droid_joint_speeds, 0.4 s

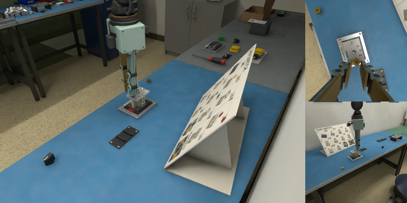R joints -31 34 100 0 46 -5, 695 393 113, 0 0 -100, 59 -81 0, 25. Torso joints 46. Base. Camera 865 -277 553, -10 80 -59, 99 12 -1

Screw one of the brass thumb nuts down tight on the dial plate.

[0.01, 0.01, -0.01, -0.01, 0.01, -1.49, 0.86, 0.000, 0.000, 0.000, 0.000]
